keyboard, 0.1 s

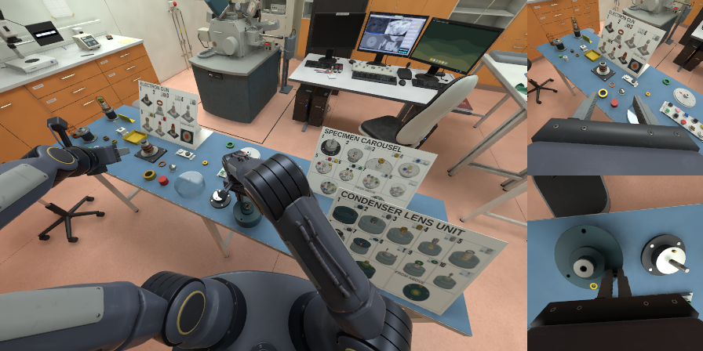R -94 660 415, -1 100 0, -91 -1 41, 8. L -472 396 418, -20 58 79, 97 0 24, 66. Base. Camera 727, 0 77 64, 100 0 0

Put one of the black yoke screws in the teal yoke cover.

R> z15
